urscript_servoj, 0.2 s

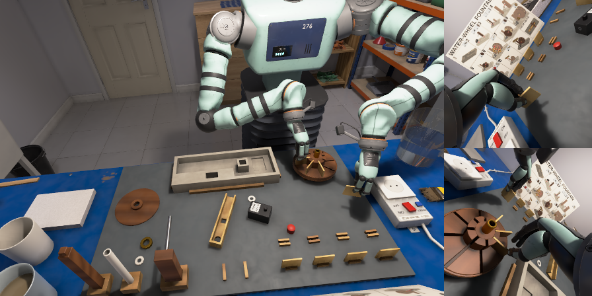R joints 39 25 -61 127 48 -132 122, 369 -29 95, 7 1 -100, 100 2 7, 12, tips 12 27 105, 18 52 105, 3 52 105. L joints 81 47 -91 102 56 -61 94, 529 82 99, 1 -1 -100, -95 30 -1, 0, tips 13 -33 104, 18 -45 105, 3 -46 105. Torso joints 254. Base. Camera 934 -286 650, -75 1 -66, 7 99 -7
servoj([0.6727, 0.4285, -1.0701, 2.2156, 0.8441, -2.2961, 2.1218]) # right
rq_move(216) # right
set_thumb([0.012, 0.027, 0.105]) # right
set_index([0.018, 0.052, 0.105]) # right
set_middle([0.003, 0.052, 0.105]) # right
servoj([1.4143, 0.8222, -1.5885, 1.7830, 0.9816, -1.0644, 1.6346]) # left
rq_move(255) # left
set_thumb([0.013, -0.033, 0.104]) # left
set_index([0.018, -0.045, 0.105]) # left
set_middle([0.003, -0.046, 0.105]) # left
set_torso([0.254])
set_base([0.000, 0.000, 0.0000])

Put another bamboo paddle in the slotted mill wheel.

servoj([0.7142, 0.5596, -0.9988, 2.2303, 0.8932, -2.1725, 2.0357]) # right
rq_move(207) # right
set_thumb([0.013, 0.025, 0.105]) # right
set_index([0.018, 0.053, 0.105]) # right
set_middle([0.003, 0.053, 0.105]) # right
servoj([1.4341, 0.9582, -1.6164, 2.0234, 0.9624, -1.0100, 1.5372]) # left
rq_move(254) # left
set_thumb([0.014, -0.043, 0.100]) # left
set_index([0.017, -0.039, 0.103]) # left
set_middle([0.003, -0.042, 0.103]) # left
set_base([0.000, 0.000, 0.0002])
